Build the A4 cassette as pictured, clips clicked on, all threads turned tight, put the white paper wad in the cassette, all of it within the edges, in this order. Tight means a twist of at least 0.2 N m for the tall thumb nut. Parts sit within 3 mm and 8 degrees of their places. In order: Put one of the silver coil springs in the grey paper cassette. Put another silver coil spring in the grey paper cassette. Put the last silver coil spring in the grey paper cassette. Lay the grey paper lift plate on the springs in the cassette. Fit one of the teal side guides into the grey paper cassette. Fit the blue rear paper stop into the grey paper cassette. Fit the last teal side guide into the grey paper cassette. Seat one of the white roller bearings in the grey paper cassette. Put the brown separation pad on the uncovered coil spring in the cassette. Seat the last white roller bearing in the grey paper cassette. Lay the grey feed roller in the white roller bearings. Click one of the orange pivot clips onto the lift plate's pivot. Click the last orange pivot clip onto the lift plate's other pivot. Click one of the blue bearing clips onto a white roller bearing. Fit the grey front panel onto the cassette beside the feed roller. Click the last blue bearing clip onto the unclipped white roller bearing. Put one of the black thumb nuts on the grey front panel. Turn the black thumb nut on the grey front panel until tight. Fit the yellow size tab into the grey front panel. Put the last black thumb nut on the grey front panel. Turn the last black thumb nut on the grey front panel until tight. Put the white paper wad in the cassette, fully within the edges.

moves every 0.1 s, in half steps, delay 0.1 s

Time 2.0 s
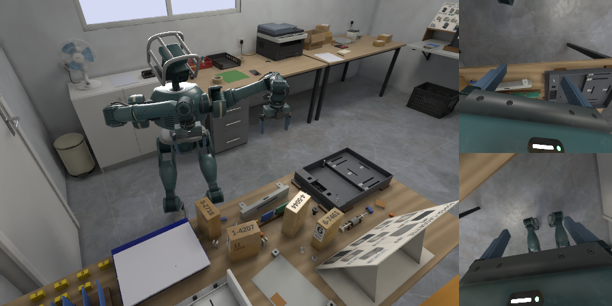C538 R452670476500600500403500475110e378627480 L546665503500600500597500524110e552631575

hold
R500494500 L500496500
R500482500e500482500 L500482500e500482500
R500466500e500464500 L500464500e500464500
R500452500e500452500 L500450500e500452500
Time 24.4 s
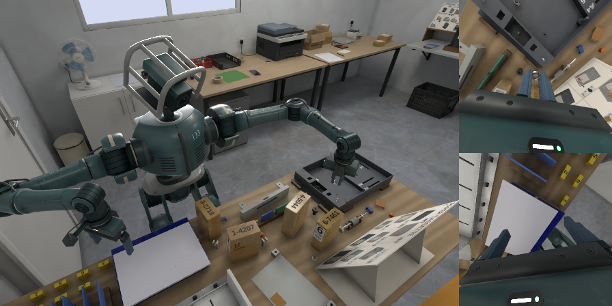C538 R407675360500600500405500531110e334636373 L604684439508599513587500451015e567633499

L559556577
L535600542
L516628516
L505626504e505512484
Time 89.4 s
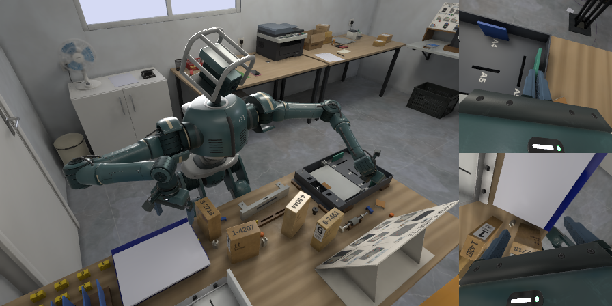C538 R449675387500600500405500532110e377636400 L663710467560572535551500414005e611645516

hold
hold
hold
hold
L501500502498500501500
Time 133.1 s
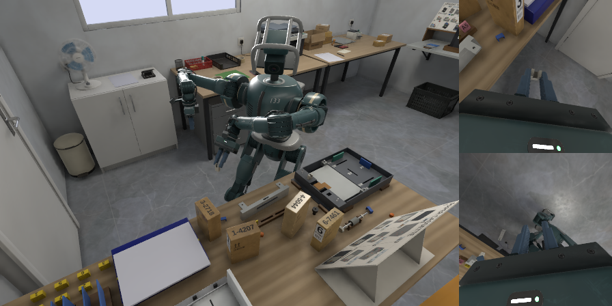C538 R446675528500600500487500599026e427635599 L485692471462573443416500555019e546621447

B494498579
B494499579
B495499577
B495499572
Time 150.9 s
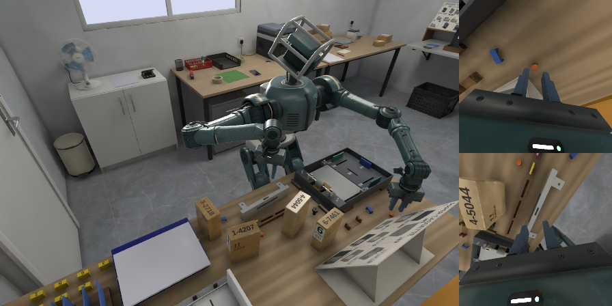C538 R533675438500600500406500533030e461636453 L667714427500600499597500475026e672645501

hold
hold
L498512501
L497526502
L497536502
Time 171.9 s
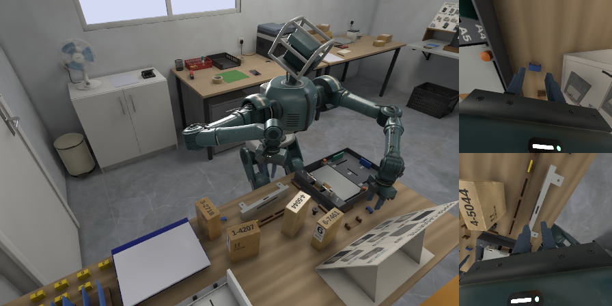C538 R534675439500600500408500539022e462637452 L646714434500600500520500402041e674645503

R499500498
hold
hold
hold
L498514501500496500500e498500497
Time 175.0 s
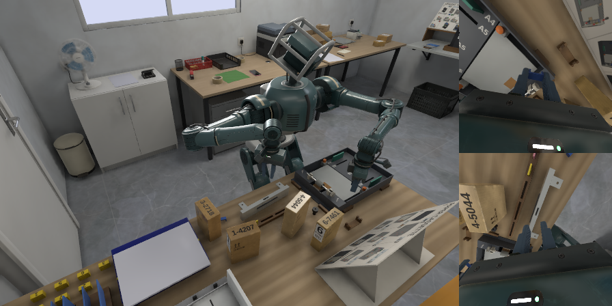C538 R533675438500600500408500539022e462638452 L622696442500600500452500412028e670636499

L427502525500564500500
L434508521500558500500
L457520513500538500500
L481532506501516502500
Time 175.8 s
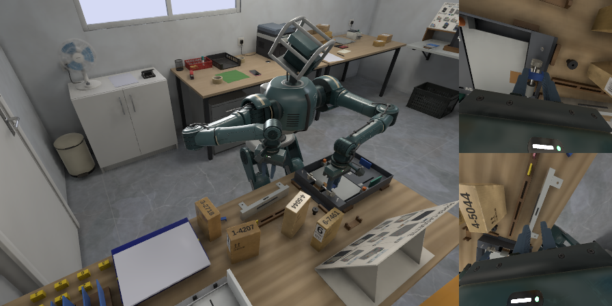C538 R533675438500600500408500539022e461637452 L605702448499600500414500449028e663638494

hold
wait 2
L500502500499500503500
L501504502496500509500
L501506506493500516500
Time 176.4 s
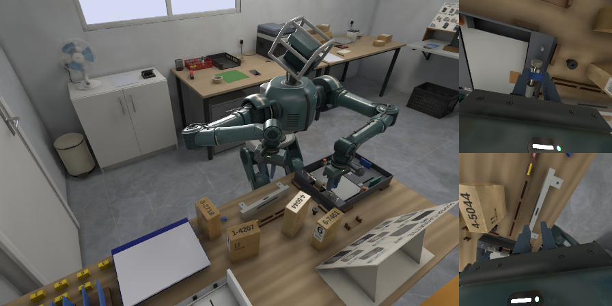C538 R533675438500600500408500539022e461637452 L604702448498600500414498449028e664639494

L501508506491500517500
L500510504492500514500
L500510504493500513500
L502510503496500509500
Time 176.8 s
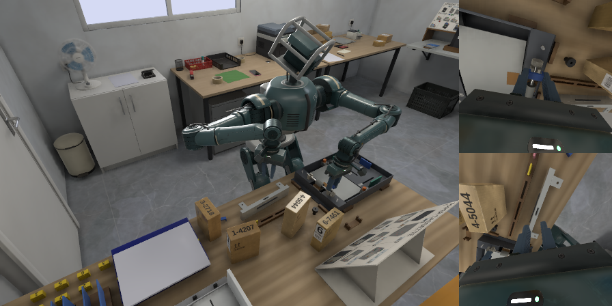C538 R533675438500600500408500539022e461637452 L605704449487599494415486449028e670642499

L503508501
L500508500
L500510500
L500510500
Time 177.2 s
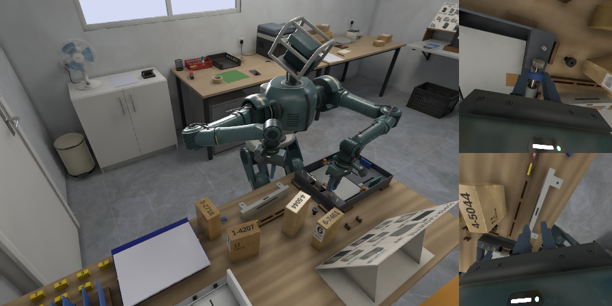C538 R533675438500600500408500539022e461637452 L605706449484598493416483449028e672644501

L500500500
hold
L500500500
hold
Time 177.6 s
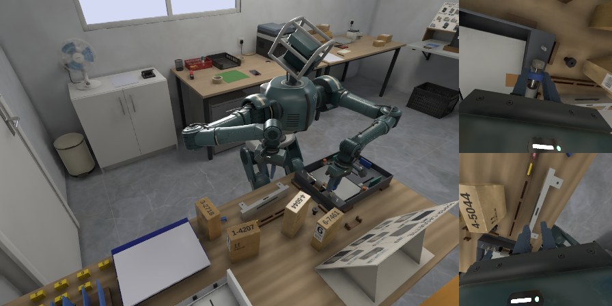C538 R533675438500600500408500539022e461637452 L605706449484598493416483449028e672644500

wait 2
L498498501
L498496501
L497496499
L496498497
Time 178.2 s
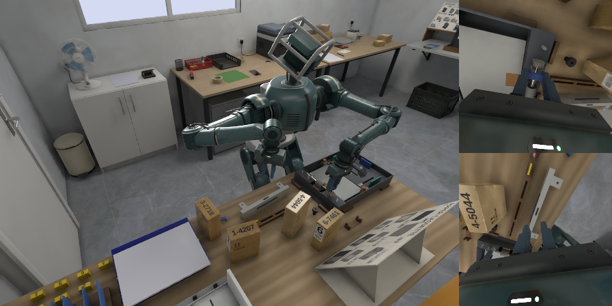C538 R533675438500600500408500539022e461637452 L605705450485599493416483449028e672644500

L496500497
L496502497
hold
L500504500
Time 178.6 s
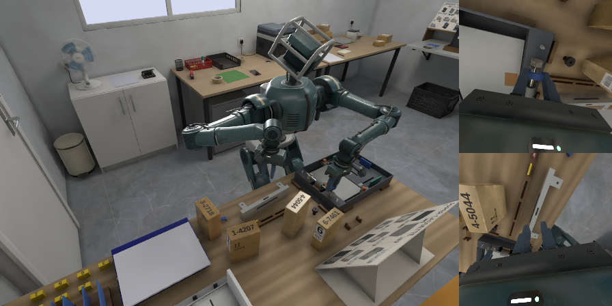C538 R533675438500600500408500539022e461637452 L604705449485599493415483449028e671644500

L500506500503500496500
L500506500505500493500
L500506500508500489500
L501504502507500487500
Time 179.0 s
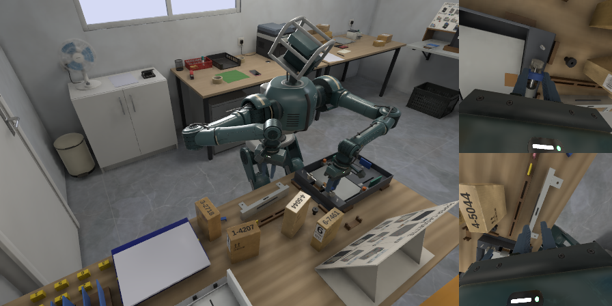C538 R533675438500600500408500539022e461637452 L604706449487599494415486449028e670644499

L500502500504500491500
L502500499
hold
hold
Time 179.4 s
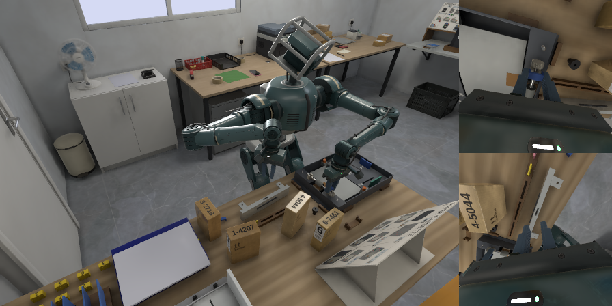C538 R533675438500600500408500539022e461637452 L604707449493600498414493449028e667643496

hold
hold
L500504500503500496500
L500508500506500490500
L500510500508500489500
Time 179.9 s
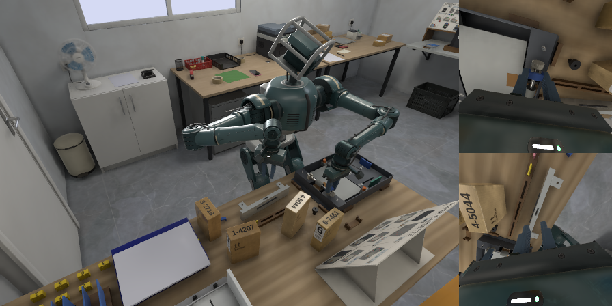C538 R533675438500600500408500539022e461637452 L604707449494600498414494449028e666643496

L498512501
L500514500
L501518502
L501524502
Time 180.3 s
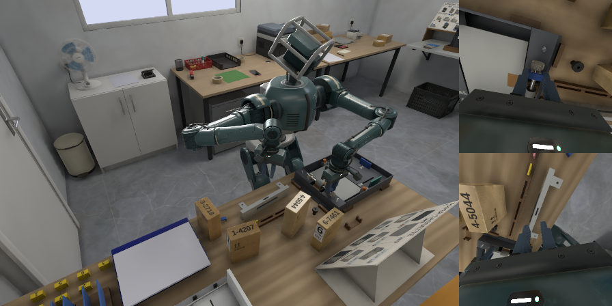C538 R533675438500600500408500539022e461637452 L604708449499600501414499449028e663643494

L501528502
L500532500
L500500500
hold
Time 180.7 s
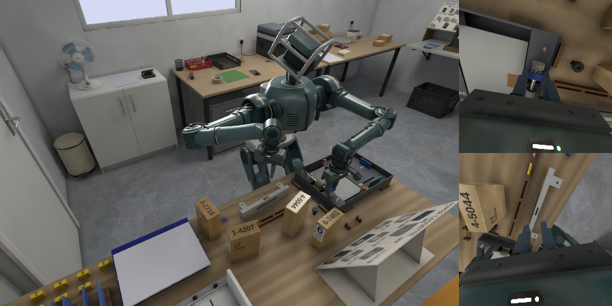C538 R533675439500600500408500539022e461637452 L604709449499600501414499449028e663643494

hold
hold
hold
hold
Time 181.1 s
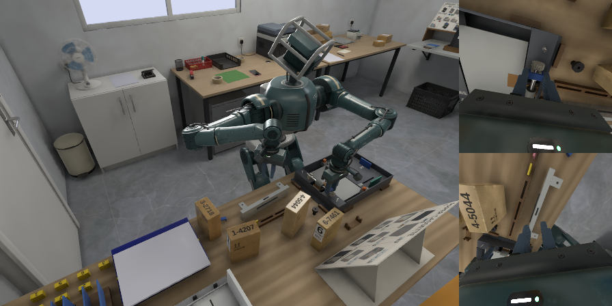C538 R533675438500600500408500539022e461637452 L604708449499600501414500449028e664643494

R496516500500510500500 L498502501500500500510
R491534500500522500505 L498498501500500500507
R484558500500540500500 L500480500
R478576498500552500503 L504460503
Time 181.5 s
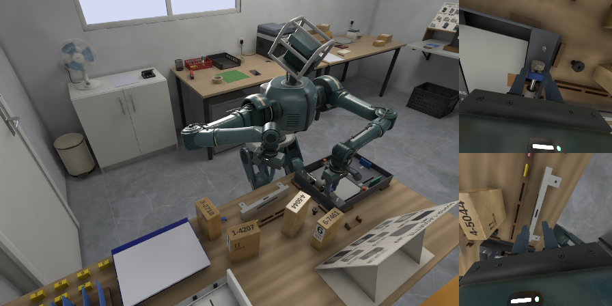C538 R532680438500600500413500549027e460638454 L604708449499600502414500449035e663643494

R474588499500558500500 L520442519500494500500
R477588499500556500500 L539436540500484500500
R485574502500540500500 L565446562500476500500e570464559
R491556500498520501500 L583460582500470500500
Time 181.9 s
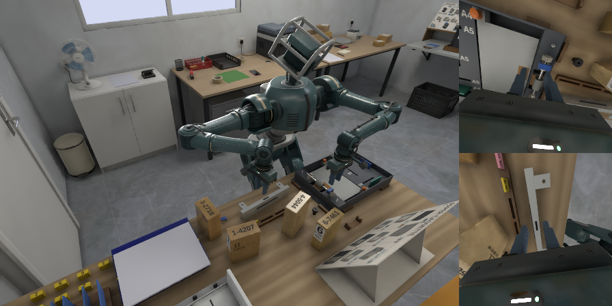C538 R527698438500600501439500579030e456641460 L609696455499600501418499443035e668638498

R497532499498508501500 L591468593502466499500
R500514500 L592470595502466499500
L591470593502466499500e573484618
L592470595502466499500e562484628
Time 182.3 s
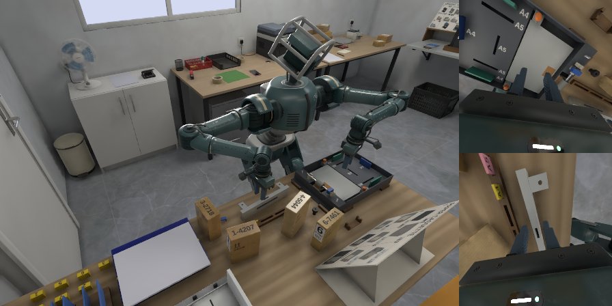C538 R527704438500600500444500583030e456642460 L628689473499600501434499425035e685633517

R500500500 L595470596502466499500e552492638
L592470595502466499500e539498643
L592468595502466499500
L592468595501466497500
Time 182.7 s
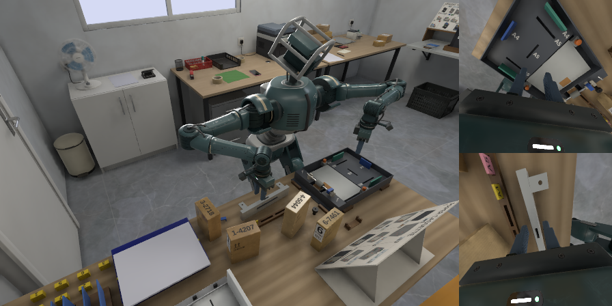C538 R527704438500600500443500582030e455642461 L647683493499600500454500411035e696631545

L591470593502466499500
L586472589502468499500
L567478570502474499500
L546486550502482499500
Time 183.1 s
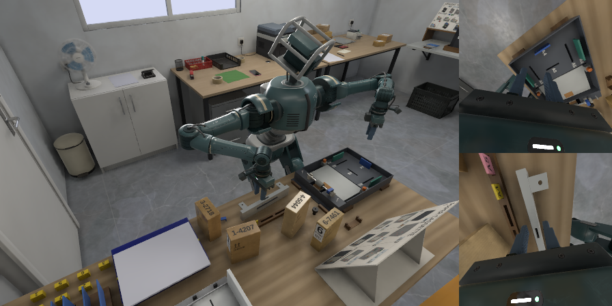C538 R527704438500600500443500582030e455642461 L665677511500600500475500403035e696635576

L525494525
hold
L502500499500500500500
hold
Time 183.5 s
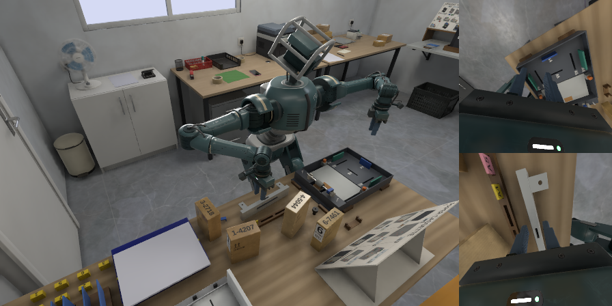C538 R527704438500600500443500582030e455642461 L669675516500600500481500402035e694637585

R502504499 L500500500
R503520498499500498500
R505536497
R502544499
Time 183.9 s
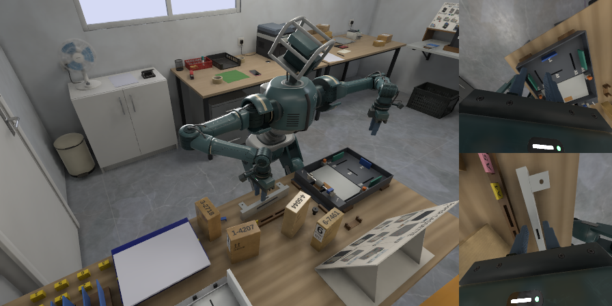C538 R527707437500600500443501582030e456642460 L669675516500600500481500402035e694637585

R502540499
R500524500
R500510500
hold
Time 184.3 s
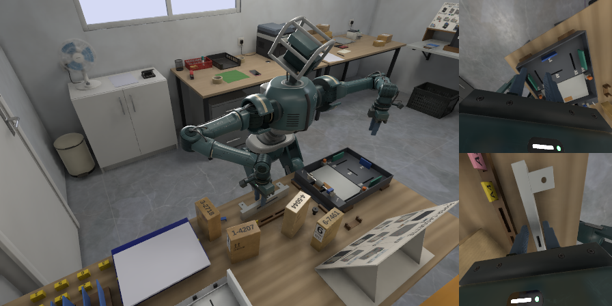C538 R528713437500600500443500582030e457643459 L669675516500600500481500402035e694637585

R500500500500500500470
hold
hold
hold
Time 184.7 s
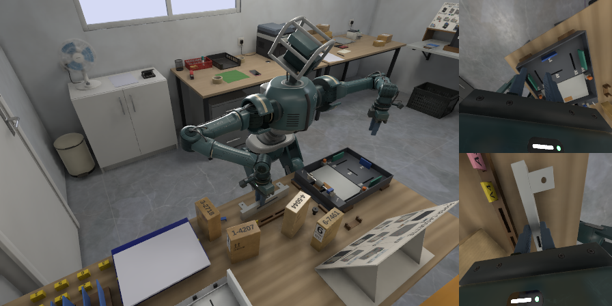C538 R528713437500600500443500582018e457643459 L669675516500600500481500402035e694637585

hold
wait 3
R504480503500504500500
R512462505500510500500
R533450514500526500500
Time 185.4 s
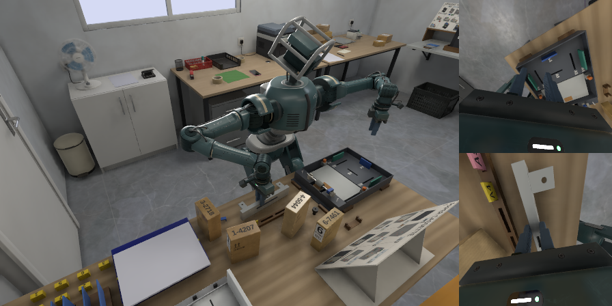C538 R528712437500600500444500583017e457643459 L669675516500600500481500402035e694637585

R551450522500542500500
R564450528500552500500 L500500500
R568452531500556500500e554482437 Le500502500
R569456530500558500500
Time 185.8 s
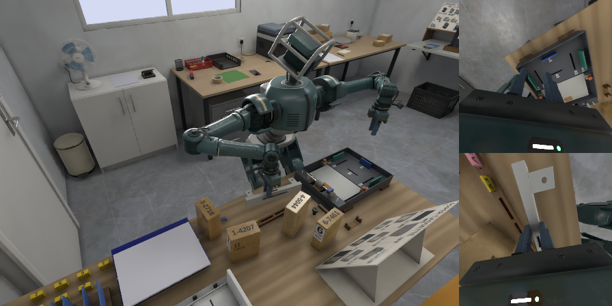C538 R537702441500600499468501595017e462642451 L669675516500600500481500402035e694637585

R569462530502560499500
R571470533502560499500
R573474532500562500500
R575482531500562500500
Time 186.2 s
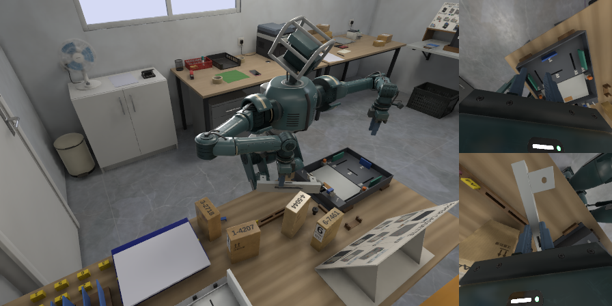C538 R552693448500600500510500600017e477638438 L669675516500600500481500402035e694637585

R575488531499562498500e595480456
R573494532499562498500e592478464
R573496532501562497500
R573498532502562499500
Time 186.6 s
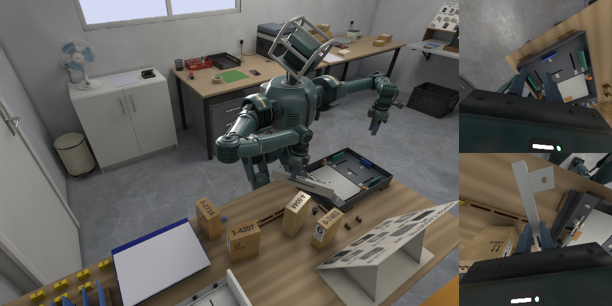C538 R567691455500600499552501585017e497633428 L669675516500600500481500402035e694637585

R572504531500560500500
R558532525500548500500
R538560518499532498500
R517566509499518498500
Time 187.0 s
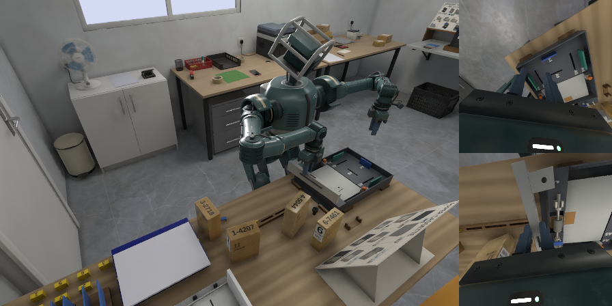C538 R581693462499600500582501558017e516633425 L669675516500600500481500402035e694638585

R505552502
R500528500
R500512500
hold
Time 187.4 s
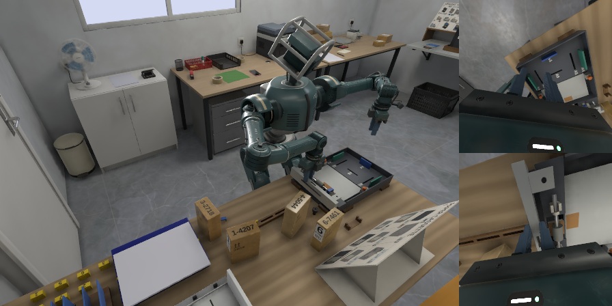C538 R584704463500600500586500551017e520639424 L669675516500600500481500402035e694638585

hold
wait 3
R501500502
R506500503
R509500504499500498500
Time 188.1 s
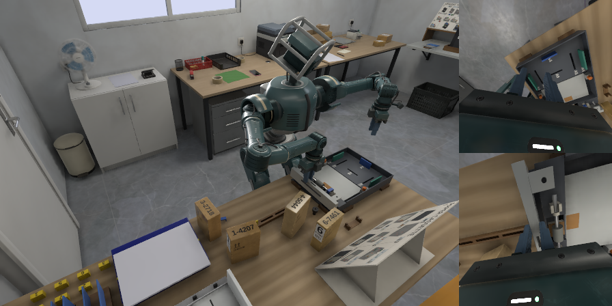C538 R584704463500600500586500551017e520639424 L669675516500600500481500402035e694638585

R511500503496500497500e517492502
R509502504
R508506502
R504510503
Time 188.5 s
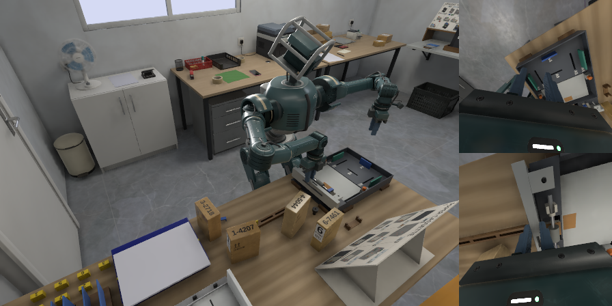C538 R586705464501600498586500551017e523638424 L669675516500600500481500402035e694638585

R503512501
R500512500
R500512500
R499510498
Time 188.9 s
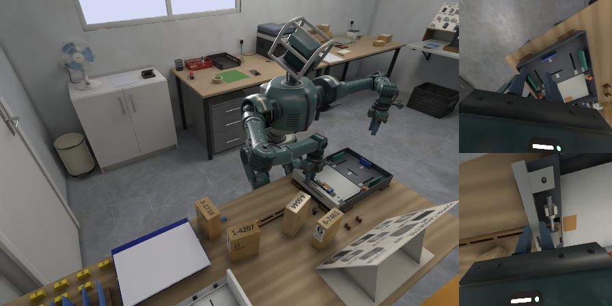C538 R586708464501600498586500551017e524640424 L669675516500600500481500402035e694638585

R500510500
R500510500
R500512500
R500512500
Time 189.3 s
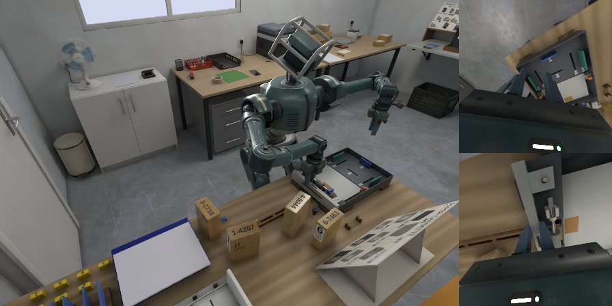C538 R586710464501600498586500551017e524641424 L669675516500600500481500402035e694638585

R500510500
R500506500
hold
hold
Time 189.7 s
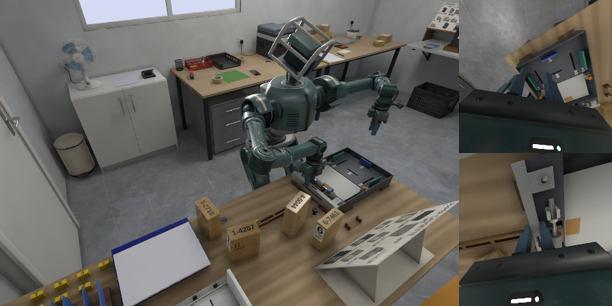C538 R586712464501600499586500551017e524643424 L669675516500600500481500402035e694638585

R500502500497500499510
R500502500497500499507
hold
hold
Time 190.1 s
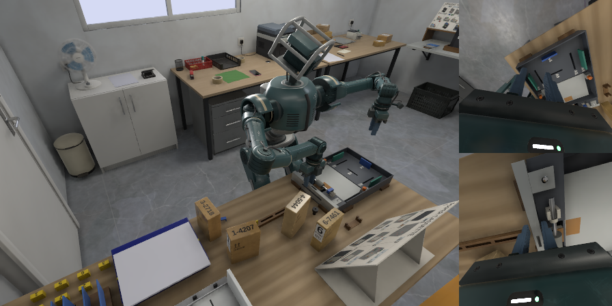C538 R586712464501600498586500551024e524643424 L669675516500600500481500402035e694638585

hold
R500486500500500500500
R500468500
R485450494501508502500
R466446485500518504500
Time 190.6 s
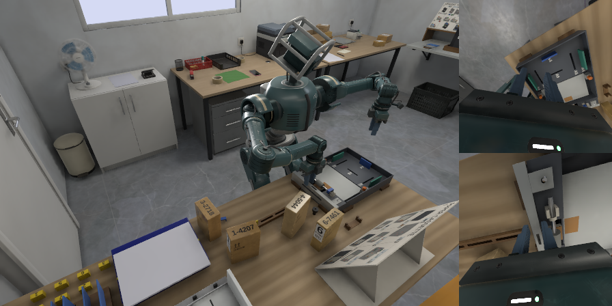C538 R586709464501600498586500551024e523641424 L669675516500600500481500402035e694638585

R440464474500534504500
R417490466498546505500
R403504462498552508500e398494518
R402506461496554509500
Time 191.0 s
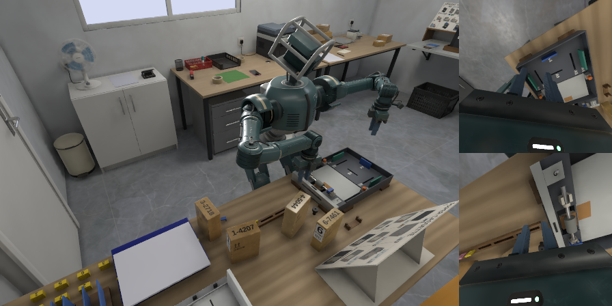C538 R575701459498600498595502531024e510637425 L669675516500600500481500402035e694638585

R404506460493554508500
R402510461493554508500
R402508461493554508500
R402506461493554508500
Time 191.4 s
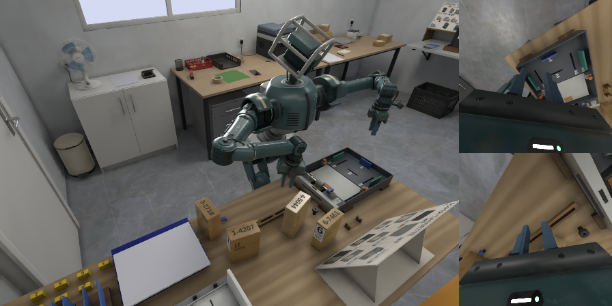C538 R555703450492600497599508492024e487638432 L669675516500600500481500402035e694637585

R404506460493554508500
R404506460491552508500
R404506460489552509500
R404506460489552509500
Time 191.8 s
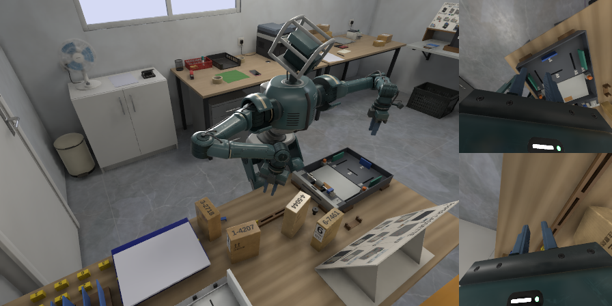C538 R534704442485599496588511454024e468640445 L669675516500600500481500402035e694637585

R404506460488552507500
R404506460488552507500e451514573
R402506461486552508500e459514571
R403506458485552506500e467512564
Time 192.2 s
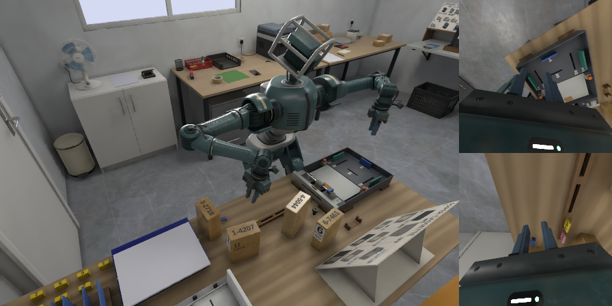C538 R514706433479598495564510424024e455642461 L669675516500600500481500402035e694637585

R407508460485552506500e474508556
R411510463485550506500
R434520473489536504500
R462530485493518504500
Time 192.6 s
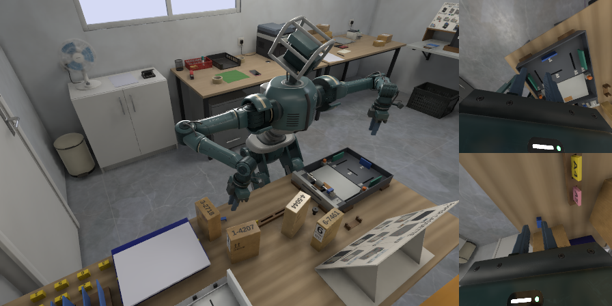C538 R494707425473596494531503405024e449644473 L669675516500600500481500402035e694637585

R485526494497506502500
R496514497498502501500
hold
hold
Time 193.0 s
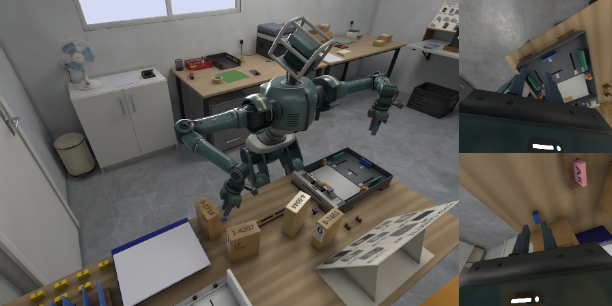C538 R489712423471596493523500403024e449644474 L669675516500600500481500402035e694637585

hold
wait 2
R495518496500498500500
R492536493500496500500
R490544494
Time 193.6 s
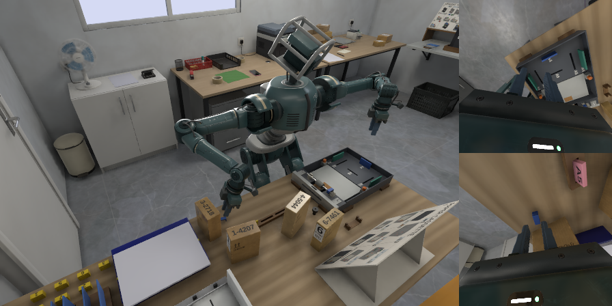C538 R489713422471595493523500403024e449644474 L669675516500600500481500402035e694637585

R491538496499498498500
R493524499
hold
hold
